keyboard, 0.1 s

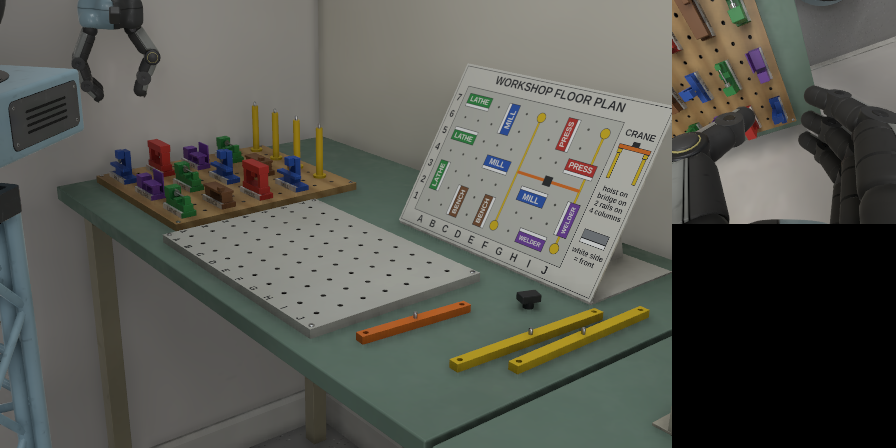R -404 334 1624, -3 100 -1, -97 -3 -25, 53, tips 0 -46 176, 30 30 178, 0 30 178, -30 30 178. Camera 539, 0 35 94, 100 0 0

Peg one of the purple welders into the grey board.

> d6 f6 s3 q2 x12 thumb 0 3 0
